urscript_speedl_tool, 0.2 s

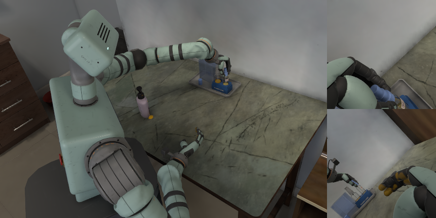R -16 799 804, -11 -5 99, 99 0 11, 43, tips -22 21 90, 18 76 105, 4 77 105. L 185 780 1147, 15 98 -9, -73 5 -68, 13, tips 13 -25 104, 17 -51 105, 3 -51 105. Base. Camera 887, -9 64 76, 99 14 0

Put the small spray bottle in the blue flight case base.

speedl(in_tool([0.000, 0.000, 0.000, 0.00, 0.00, 0.00]), a=5) # right
rq_move(122) # right
set_thumb([0.000, 0.000, 0.000]) # right
set_index([0.000, 0.000, 0.000]) # right
set_middle([0.000, 0.000, 0.000]) # right
speedl(in_tool([-0.013, -0.016, 0.030, -0.15, 0.07, -0.03]), a=5) # left
rq_move(255) # left
set_thumb([0.000, 0.000, 0.000]) # left
set_index([0.000, 0.000, 0.000]) # left
set_middle([0.000, 0.000, 0.000]) # left
set_base([0.000, 0.000, 0.00])
